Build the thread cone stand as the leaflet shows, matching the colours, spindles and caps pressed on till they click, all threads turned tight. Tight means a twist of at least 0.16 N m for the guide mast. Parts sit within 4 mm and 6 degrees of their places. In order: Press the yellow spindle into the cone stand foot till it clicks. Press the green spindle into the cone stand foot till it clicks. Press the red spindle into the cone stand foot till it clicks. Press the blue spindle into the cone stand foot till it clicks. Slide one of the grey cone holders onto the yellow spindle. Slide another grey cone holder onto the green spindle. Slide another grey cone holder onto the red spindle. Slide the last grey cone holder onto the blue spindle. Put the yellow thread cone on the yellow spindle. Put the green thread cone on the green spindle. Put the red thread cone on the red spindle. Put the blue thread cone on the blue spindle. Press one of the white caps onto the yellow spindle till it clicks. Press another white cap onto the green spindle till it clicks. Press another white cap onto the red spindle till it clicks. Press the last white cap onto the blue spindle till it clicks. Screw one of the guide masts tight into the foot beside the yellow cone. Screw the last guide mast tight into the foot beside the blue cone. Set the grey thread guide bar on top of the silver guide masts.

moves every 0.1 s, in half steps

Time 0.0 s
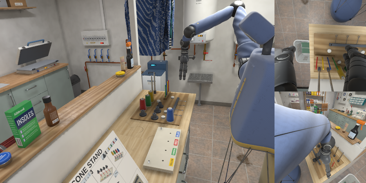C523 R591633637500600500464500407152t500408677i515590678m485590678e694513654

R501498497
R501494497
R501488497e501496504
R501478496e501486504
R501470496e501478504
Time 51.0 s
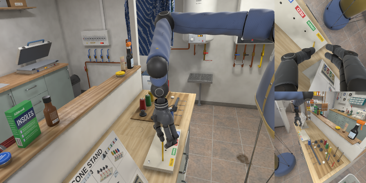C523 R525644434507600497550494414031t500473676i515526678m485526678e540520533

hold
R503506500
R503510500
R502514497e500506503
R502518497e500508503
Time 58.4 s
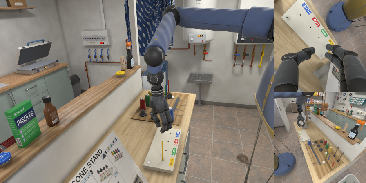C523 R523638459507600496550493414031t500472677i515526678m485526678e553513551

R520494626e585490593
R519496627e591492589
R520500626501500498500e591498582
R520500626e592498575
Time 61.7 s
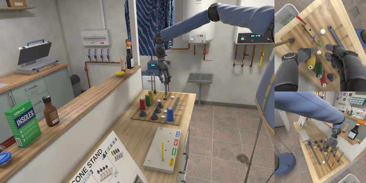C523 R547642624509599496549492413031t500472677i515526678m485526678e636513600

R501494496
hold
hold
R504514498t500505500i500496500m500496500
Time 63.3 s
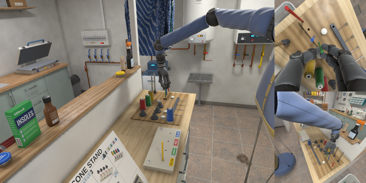C523 R547654624509599496549492413000t500489677i515512679m485509678e634521600

Rt500506497i500495497m500498498
Rt500509496i500493497m500497498
hold
R501494498t500507497
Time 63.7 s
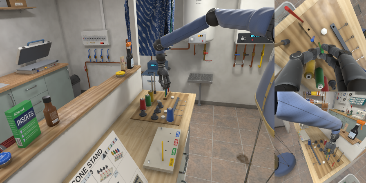C523 R547655624509599496549492413000t500492676i515512678m485506676e634521600

R501490498
R501480496i500492497
R501468496
R502458497
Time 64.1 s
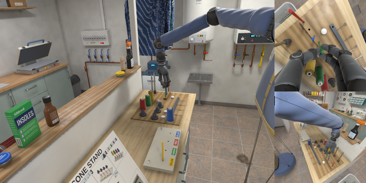C523 R547650624509600496549492413000t500492676i515512678m485506676e635520601

R504450495
R498436489
R497424478e502466497
R494422455e502464497
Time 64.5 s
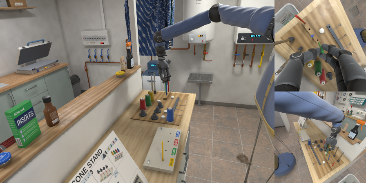C523 R547637621509600496549493413000t500492676i515512678m485506676e638515601

R493426430e502470497
R488442400e495478496
R485456381e488486496
R483472367e481490495
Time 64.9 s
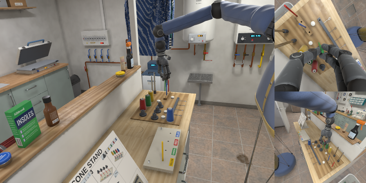C523 R544626600509600497549493413000t500492676i515512678m485506676e640509600

R483484361e474494495
R482494358e465496493
R482496358e454498491
R484496359e448498488
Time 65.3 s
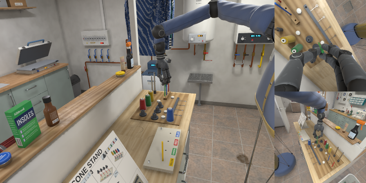C523 R540625575509600497549493413000t500492676i515512678m485506676e633507599

R484496359e444490485
R482496358e433484479
R482496358e430484477
R482496358e427490474
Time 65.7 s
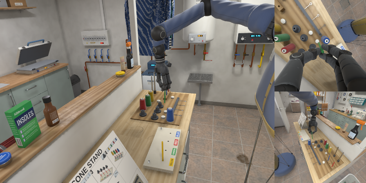C523 R536624543509600497549493413000t500492676i515512678m485506676e619503594

R483498357e420496469
R485496358e417502467
R484496359e413502462
R484496359e409500454
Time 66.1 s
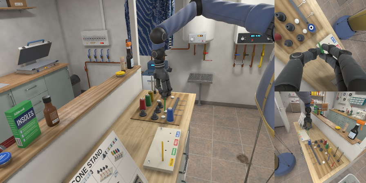C523 R533624514509600497549493413000t500492676i515512678m485506676e600501586

R482496358e404500445
R482496358e403502439
R482498358e404506435
R485504361e406512431
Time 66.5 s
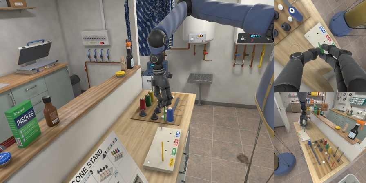C523 R529624489510599497549493413000t500492676i515512678m485506676e579500573

R486512364e409516428
R486528379
R489546399
R493562427
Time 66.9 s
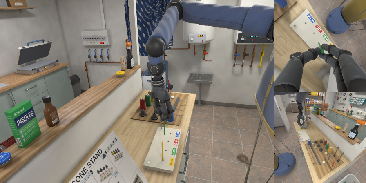C523 R526630464510599497549492413000t500492676i515512678m485506676e560505556

R496570452
R498560476e479544484
R503540490
R502518497
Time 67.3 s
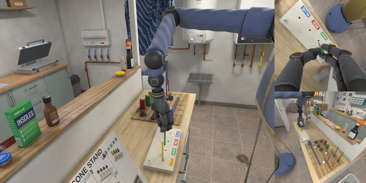C523 R525643457510599496549492413000t500492676i515512678m485506676e553514551

hold
hold
Rt500506498i500491496
hold
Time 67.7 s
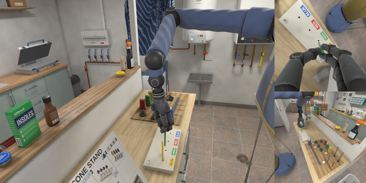C523 R525643457510599496549492413000t500492676i515512678m485506676e553515551

hold
hold
hold
hold
R503510500
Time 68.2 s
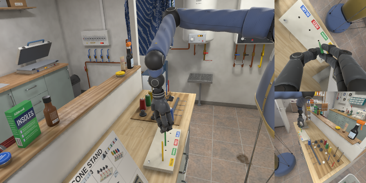C523 R525643457509599496549492413000t500491676i515512678m485506676e553515551

R504520501
R504524501
R502520501
R503520500
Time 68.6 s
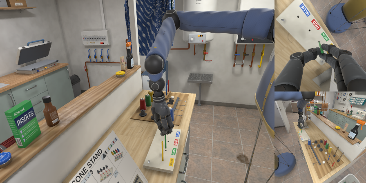C523 R525649458510599496549492413000t500491676i515512678m485506676e553519552

R504518498
R502516497
R500514497
R501512498
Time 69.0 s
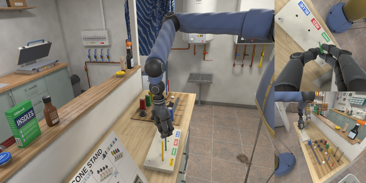C523 R525652458510599496549492413000t500491676i515512678m485506676e553522551

R502510497
R502508497
hold
R501500498
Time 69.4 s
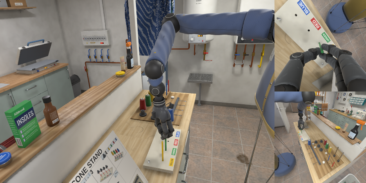C523 R526654458510599496549492413000t500491676i515512678m485506676e553523551

hold
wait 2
Rt500503499i500496499
Rt500501500i500499500m500499500
Rt500498500i500501500m500502500
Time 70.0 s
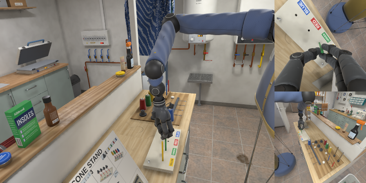C523 R526654458510599496549492413000t500491677i515513679m485506676e553523551

Rt500497500i500503500m500503500
Rt500496499i500504499m500505500
Rt500490500i500508500m500509501
Rt500484500i500513500m500516501
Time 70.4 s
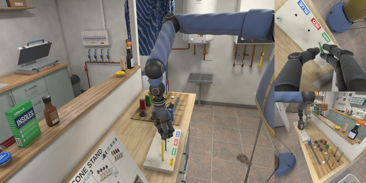C523 R526654458510599496549492413006t500486676i515517678m485511677e553523551

Rt500487500i500509500m500514501
hold
hold
Rm500502501
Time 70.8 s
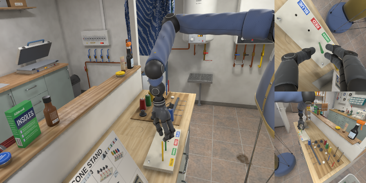C523 R526654458510599496549492413030t500473676i515526678m485525678e553523551

hold
R500490497
R500476497e503480502
R504460495
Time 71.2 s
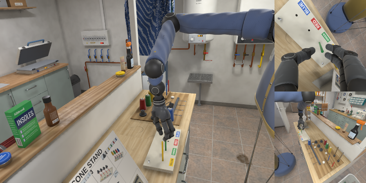C523 R525652458509599496549492413031t500473676i515526678m485526678e553521551

R508450493
R510454493
R509468492
R508484493
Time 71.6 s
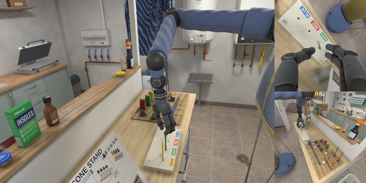C523 R527644457509600496549492413031t500473676i515526678m485526678e554516552

hold
R501498496
hold
hold
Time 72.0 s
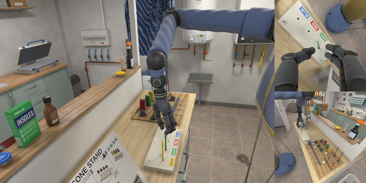C523 R527643457510599496549492413031t500473676i515526678m485526678e554516552

hold
R510494490
R515490484
R519494479
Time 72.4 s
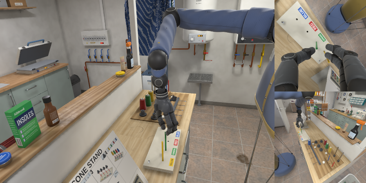C523 R529642455509599496549492413031t500473676i515526678m485526678e553515551

R517502478
R512506484
R506506492
R502506497
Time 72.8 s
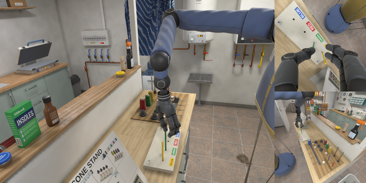C523 R531644453510599496549492413031t500473676i515526678m485526678e552517550

R502504497
R502504497
R502506497
R500508497
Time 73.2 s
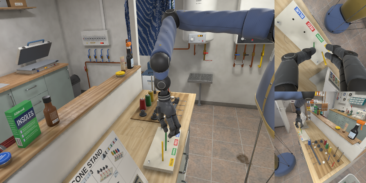C523 R531645453509599496549492413029t500475675i515526678m485526678e552518550

R500512497t500497502
R501514498500500500500e500508500
R503516500t500494503
Rt500492504
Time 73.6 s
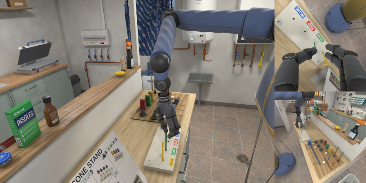C523 R531646453508600497549493413025t500478674i515526678m485526678e551517549

R505512496t500490504
R504504495t500489504
R502496497t500488504
R500490500
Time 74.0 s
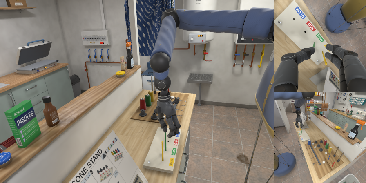C523 R531644453509600497549493413033t500470677i515526678m485526678e551517549

R496488502
R486490512t500499501
R480500520t500504499
R483520519t500506498
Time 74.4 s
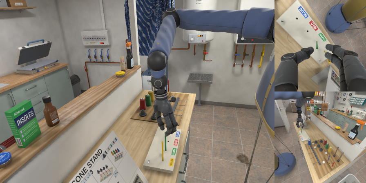C523 R528644456509599496549492413036t500468679i515526678m485526678e553516551

R488536513
R494538505e499524502
R497528500
R501514496
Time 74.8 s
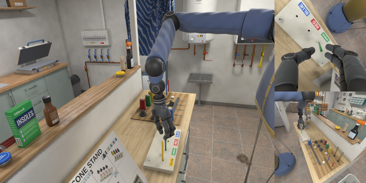C523 R526652458510599496549492413032t500472677i515526678m485526678e553520551

hold
hold
hold
R501498498t500505500i500496500m500495500
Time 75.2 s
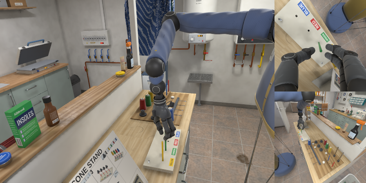C523 R526652458509599496549492413031t500472677i515526678m485526678e553521551

Ri500495500m500494500
Rt500505500i500495500m500494500
R500496497t500505500i500495500m500494500
Rt500505500i500495500m500494500
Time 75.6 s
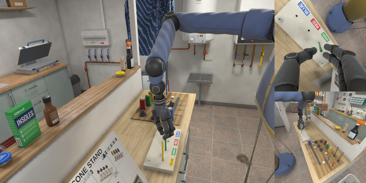C523 R526652458509599496549492413018t500479677i515520678m485519679e553521551

Rt500505500i500495500m500494500
Rt500505500i500495500m500494500
Rt500505500i500495500m500494500
Rt500505500i500495500m500494500
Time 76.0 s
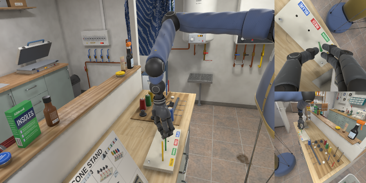C523 R526652458509599496549492413007t500484677i515515678m485512679e553521551

Rt500505500i500495500m500494500
Rt500505500i500495500
Rt500502500i500498500
Rt500504498i500496498m500496498
Rt500508495i500493496m500494496
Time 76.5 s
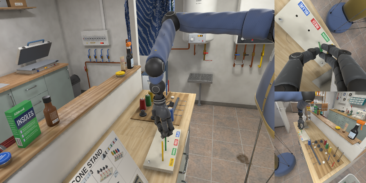C523 R526652458509599496549492413000t500489677i515511678m485505678e553521551

Rt500511494i500490495m500492495
Rm500494497
Rt500511495m500494498
Ri500490496
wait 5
R502494497
R502492497
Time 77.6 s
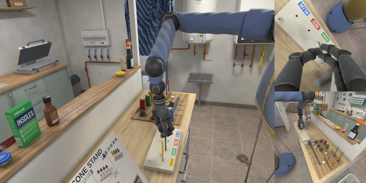C523 R526652458509599496549492413000t500490676i515510678m485502676e553521551

R502492497
Rt500512495
Ri500490496
hold
Rt500509496i500492497m500496498
Rt500503499i500497499m500498500
Rt500499500i500501500m500501500
Rt500498500i500502500m500502500
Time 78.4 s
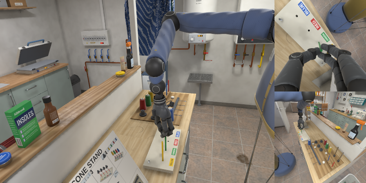C523 R526651458509599496549492413000t500489677i515511678m485502677e553521551

Rt500497499i500504499m500504499
Rt500496500i500504500m500505500
Rt500488500i500512500m500517501
Rt500487500i500512500m500519502
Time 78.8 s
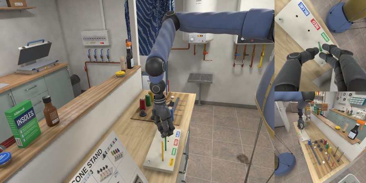C523 R526651458509599496549492413004t500485676i515514678m485507676e553520551

Rm500516502
Ri500505500m500509501
hold
hold
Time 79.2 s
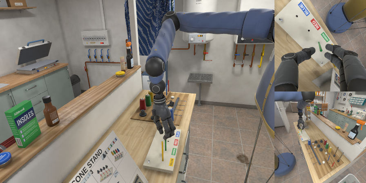C523 R526651458509599496549492413030t500473676i515526678m485525678e553520551

R500494497
R500484497
R501472498
R504458508
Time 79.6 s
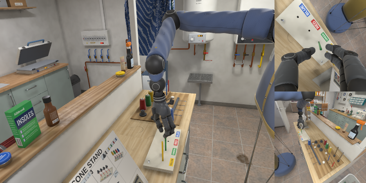C523 R526648458509599496549492413031t500473676i515526678m485526678e553519552

R504448521
R508452549e543462543
R516464578e563468563
R519474607e582478577
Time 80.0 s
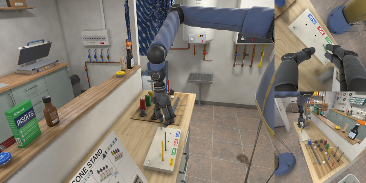C523 R528639471509600496549492413031t500473676i515526678m485526678e562511560

R521482624e596486585
R522490633e603492583
R522494633e602496575
R524496631e602498567
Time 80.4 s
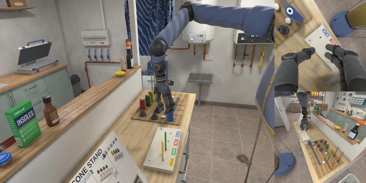C523 R532637499509599495549491414031t500473676i515526678m485526678e583509578

R524496631e603500563
R524498631e602504557
R522496633e599498548
R524498634
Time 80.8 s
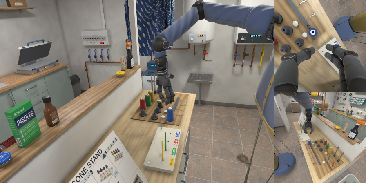C523 R537637528509599495549491414031t500473676i515526678m485526678e605508590

R522496633
R522494633e583504530
R522496633e575504524
R522496633e570506520
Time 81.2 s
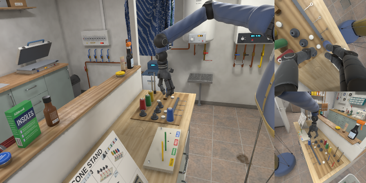C523 R541637553509599495549491414031t500473676i515526678m485526678e624509597

R522496633e561510516
R524496631e553508513
R524496631e547510511
R522496633e541508509
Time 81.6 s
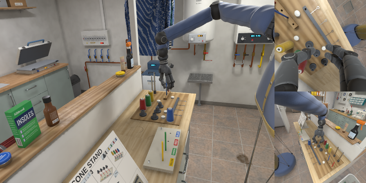C523 R547637585509599495549491414031t500473676i515526678m485526678e637511600

R522496633e526506505
R521496631e518506503
R522496633e510510503
R522496633e502508501
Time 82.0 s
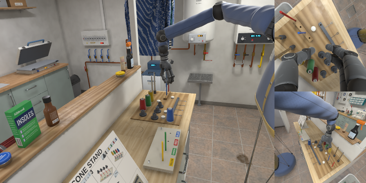C523 R551637611509599495549491414031t500473676i515526678m485526678e643512601

R522496633e488504499
R519498630
R518500625
R517506606
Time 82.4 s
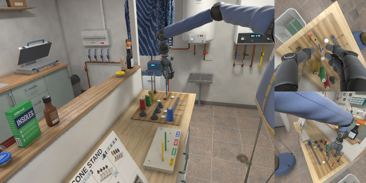C523 R555637639509599495549491414031t500473676i515526678m485526678e641513601

R514510584
R508514552
R502514527
R501508508
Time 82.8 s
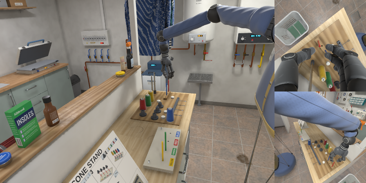C523 R558641652509599495549491413031t500473676i515526678m485526678e637515600

hold
R501496496
hold
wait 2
R501496496
